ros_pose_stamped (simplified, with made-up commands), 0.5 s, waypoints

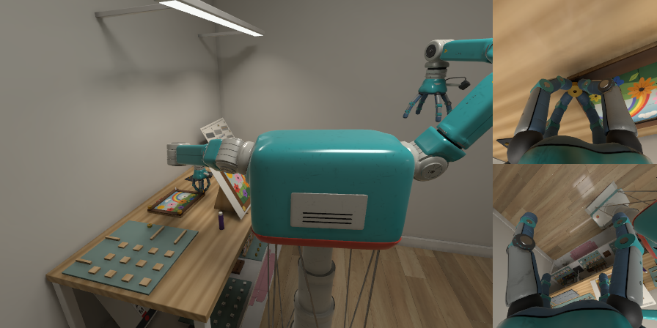R 278 -395 465, 0 0 -100, 0 100 0, 126, tips 0 -73 123, 72 0 123, 0 72 123, -72 0 123. L 482 558 36, -1 0 -100, -99 -17 1, 16, tips 0 15 122, 15 0 122, 0 -14 122, -15 0 122. Base. Camera -747 111 654, 93 15 -35, 14 -99 -4
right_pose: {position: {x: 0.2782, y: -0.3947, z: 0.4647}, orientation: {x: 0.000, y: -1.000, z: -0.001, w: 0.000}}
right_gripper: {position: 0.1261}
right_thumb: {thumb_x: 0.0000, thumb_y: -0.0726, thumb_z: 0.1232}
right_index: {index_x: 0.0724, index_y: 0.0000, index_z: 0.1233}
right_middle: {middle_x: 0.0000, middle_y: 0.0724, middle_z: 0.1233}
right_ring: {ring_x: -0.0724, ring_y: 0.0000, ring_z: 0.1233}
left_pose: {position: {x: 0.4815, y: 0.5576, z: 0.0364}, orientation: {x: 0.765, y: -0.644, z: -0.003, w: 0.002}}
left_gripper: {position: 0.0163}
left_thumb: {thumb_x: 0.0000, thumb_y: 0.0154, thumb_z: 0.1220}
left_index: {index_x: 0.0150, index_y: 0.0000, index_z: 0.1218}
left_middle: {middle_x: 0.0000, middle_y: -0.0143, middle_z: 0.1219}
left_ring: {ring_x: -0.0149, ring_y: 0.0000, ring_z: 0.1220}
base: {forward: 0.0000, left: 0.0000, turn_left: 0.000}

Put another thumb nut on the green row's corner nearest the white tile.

right_pose: {position: {x: 0.2787, y: -0.3945, z: 0.4647}, orientation: {x: 0.000, y: -1.000, z: -0.001, w: 0.001}}
right_index: {index_x: 0.0723, index_y: 0.0000, index_z: 0.1233}
right_ring: {ring_x: -0.0723, ring_y: 0.0000, ring_z: 0.1233}
left_pose: {position: {x: 0.4816, y: 0.5568, z: 0.0352}, orientation: {x: 0.890, y: -0.455, z: -0.003, w: 0.002}}
left_gripper: {position: 0.0211}
left_thumb: {thumb_x: 0.0000, thumb_y: 0.0177, thumb_z: 0.1221}
left_index: {index_x: 0.0172, index_y: 0.0000, index_z: 0.1219}
left_middle: {middle_x: 0.0000, middle_y: -0.0166, middle_z: 0.1222}
left_ring: {ring_x: -0.0172, ring_y: 0.0000, ring_z: 0.1221}
